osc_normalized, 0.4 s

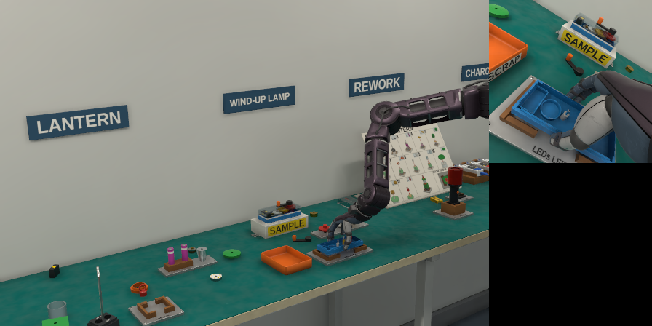R 523 -233 36, 25 7 -97, 33 -94 1, 51, tips 12 8 104, 20 71 106, 5 71 105, -9 36 47, -18 35 43. Base. Camera 1146 1350 737, -20 -95 -25, -98 22 -3

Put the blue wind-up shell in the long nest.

[-0.005, -0.002, -0.049, 0.000, 0.000, 0.000, 0.11, 0.000, 0.000, 0.000, 0.000, 0.000, 0.000, 0.000, 0.000, 0.000, 0.000, 0.000, 0.000, 0.000, 0.000, 0.000, 0.000, 0.000, 0.000]
